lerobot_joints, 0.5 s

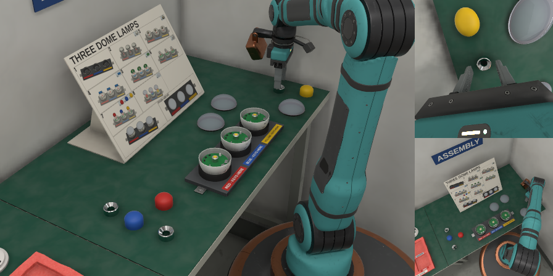R joints 30 -12 125 0 68 -60, 447 -223 838, 0 0 -100, -49 87 0, 52. Camera -503 890 1612, 63 -54 -57, -65 -76 0
{"j1.pos": 30.0, "j2.pos": -12.0, "j3.pos": 124.5, "j4.pos": 0.1, "j5.pos": 67.6, "j6.pos": -59.7, "grip.pos": 47}

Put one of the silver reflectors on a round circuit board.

{"j1.pos": 30.0, "j2.pos": -11.3, "j3.pos": 126.2, "j4.pos": 0.2, "j5.pos": 65.1, "j6.pos": -59.7, "grip.pos": 47}
